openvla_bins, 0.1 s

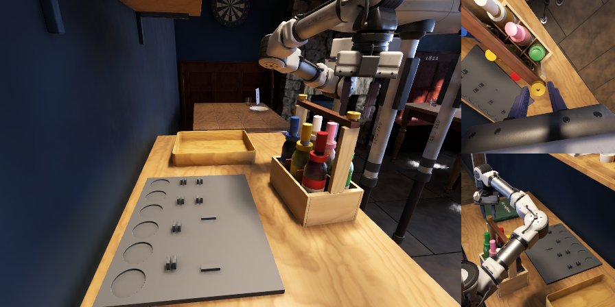R 274 -94 514, -2 91 40, 94 15 -31, 36. Base. Camera 427, 2 -92 -40

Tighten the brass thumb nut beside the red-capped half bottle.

128 128 128 128 113 122 84 128 128 128
